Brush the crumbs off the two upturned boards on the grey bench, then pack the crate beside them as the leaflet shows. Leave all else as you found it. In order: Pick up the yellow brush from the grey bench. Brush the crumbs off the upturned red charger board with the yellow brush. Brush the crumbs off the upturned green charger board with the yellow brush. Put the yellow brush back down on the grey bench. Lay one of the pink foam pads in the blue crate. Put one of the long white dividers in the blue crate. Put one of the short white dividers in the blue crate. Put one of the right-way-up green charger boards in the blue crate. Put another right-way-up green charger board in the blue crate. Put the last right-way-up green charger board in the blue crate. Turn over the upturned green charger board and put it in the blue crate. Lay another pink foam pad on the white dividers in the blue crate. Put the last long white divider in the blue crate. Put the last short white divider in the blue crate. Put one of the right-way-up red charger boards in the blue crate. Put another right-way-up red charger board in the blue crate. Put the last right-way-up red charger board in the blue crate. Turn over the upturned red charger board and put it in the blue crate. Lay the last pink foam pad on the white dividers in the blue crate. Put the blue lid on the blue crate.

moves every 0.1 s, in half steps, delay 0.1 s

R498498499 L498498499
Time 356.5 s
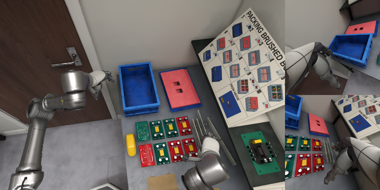C561 R562697293500600500545500589104t509490633i525612635m507613635r489613631e583697204 L451680360500600500455500411104t509510633i525388635m506387635r489387631e375690336

R498496499 L498496499
R498490499e499494504 L498492499e502496501
R498484499e501488503 L498484496e499488502
R497476498e499480502 L498476496e503480499
R498470496e501474503 L498470499e502474501
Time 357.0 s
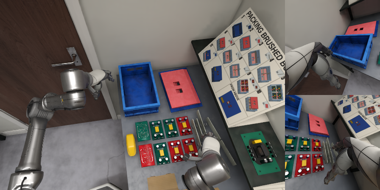C561 R562695293500600500545500589104t509490633i525612635m507613635r489613631e583694204 L451678360500600500455500411104t509510633i525388635m506387635r489387631e375687336

R498462499e499468504 L498464499e502468501
R498458499e499462504 L498458499e502462501
R498450499e499454504 L498450499e502454501
R499446497e499452504 L497446498e504452501
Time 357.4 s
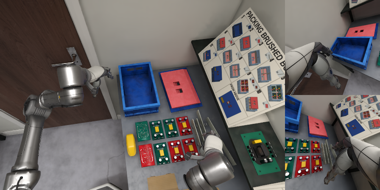C561 R562688293500600500545500589104t509490633i525612635m507613635r489613631e583688204 L451671360500600500455500411104t509510633i525388635m506387635r489387631e375681336

R498442499e498450506 L497444498e504450501
R498446499e498452506 L498446499e502450501
R497450498e499456504 L498450499e502452501
R497454498e499458504 L498454499e502456501
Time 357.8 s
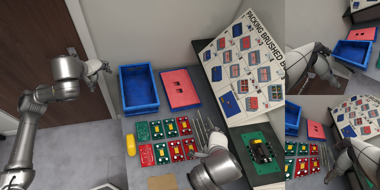C561 R562676293500600500545500589104t509490633i525612635m507613635r489613631e582675205 L451659360500600500455500411104t509510633i525388635m506387635r489387631e375668336

R498452499e499456504 L498452496e504456501
R498452499e499456504 L498452496e504456501
R499450497e499456504 L498452499e502456501
R498452496e501456503 L498452499e502456501
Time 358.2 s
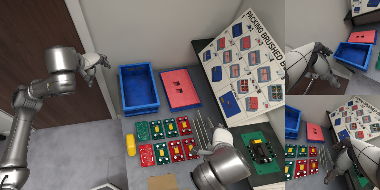C561 R562667293500600500545500589104t509490633i525612635m507613635r489613631e582668205 L451650360500600500455500411104t509510633i525388635m506387635r489387631e375661336

R498456499e499456502 L497454498e500456500
R498454499e501456503 L497454498e502458501
R498450499e499456504 L498452499e502456501
R497450498e499454504 L498450499e502452501
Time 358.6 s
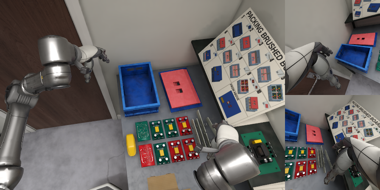C561 R562656293500600500545500589104t509490633i525612635m507613635r489613631e583655205 L451639360500600500455500411104t509510633i525388635m506387635r489387631e375649336

R497450498e499454504 L497450498e502452501
R497452498e499456504 L497454498e500456500
R498456499e499460504 L499456497e504460501
R498458499e499464504 L498458499e504462501
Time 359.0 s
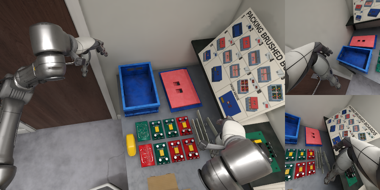C561 R562646293500600500545500589104t509490633i525612635m507613635r489613631e583646205 L451629360500600500455500411104t509510633i525388635m506387635r489387631e375639336

R498460499e499464504 L498462499e502464501
R497458498e499462504 L497460498e499460502
R497454498e501458503 L497454498e502456501
R498448496e499454504 L497448498e504452501
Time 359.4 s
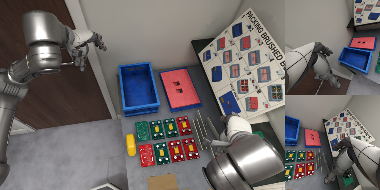C561 R562638293500600500545500589104t509490633i525612635m507613635r489613631e583637205 L451621360500600500455500411104t509510633i525388635m506387635r489387631e375630336

R499450497e499454504 L498450496e504454501
R498452499e499456504 L499452497e504456501
R498456499e499458504 L498454499e504458501
R498456499e499460504 L498456499e502458501
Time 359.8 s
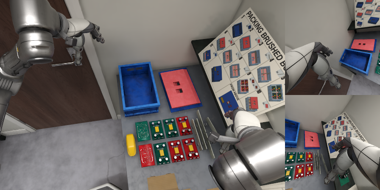C561 R562628293500600500545500589104t509490633i525612635m507613635r489613631e583627204 L451611360500600500455500411104t509510633i525388635m506387635r489387631e375621336

R497454498e499458504 L497454498e502456501
R497450498e499456504 L497452498e502454501
R497450498e499454504 L497450498e502454501
R497452498e499456504 L497454498e502456501
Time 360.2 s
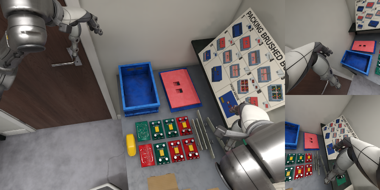C561 R562618293500600500545500589104t509490633i525612635m507613635r489613631e583618204 L451601360500600500455500411104t509510633i525388635m506387635r489387631e375611336

R498452499e499456504 L497452498e502456501
R499454497e499456504 L497454498e502456501
R498458496e499458502 L499458497e500458500
R497462498e500462500 L499464497e497464501
